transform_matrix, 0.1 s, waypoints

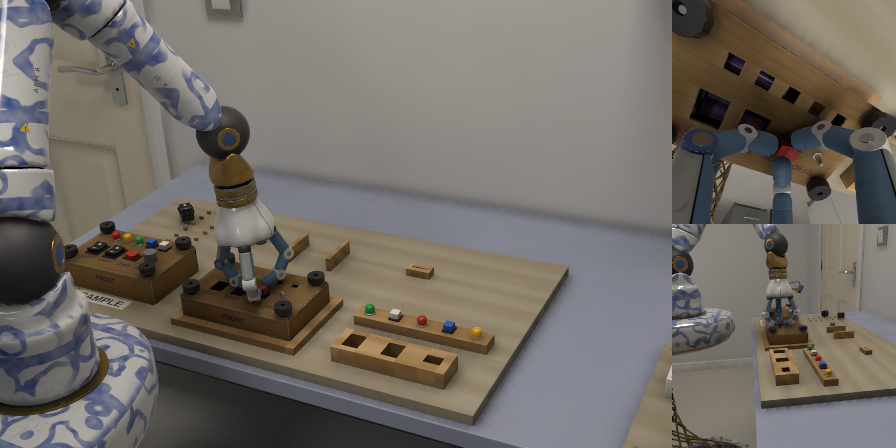R 391 -101 71, 2 -10 -99, 0 -100 10, 18, tips 0 -15 131, 16 7 133, -16 7 133. Base. Camera -592 -832 766, 77 46 -44, 48 -87 -7
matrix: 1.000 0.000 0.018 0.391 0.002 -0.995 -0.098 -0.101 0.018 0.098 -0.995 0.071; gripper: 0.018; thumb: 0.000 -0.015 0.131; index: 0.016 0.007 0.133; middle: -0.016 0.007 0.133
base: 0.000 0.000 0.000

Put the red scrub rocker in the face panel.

matrix: 1.000 0.000 0.018 0.391 0.002 -0.995 -0.098 -0.100 0.018 0.098 -0.995 0.070; gripper: 0.003; thumb: 0.000 -0.014 0.131; index: 0.013 0.006 0.132; middle: -0.013 0.006 0.132
base: 0.000 -0.001 0.000
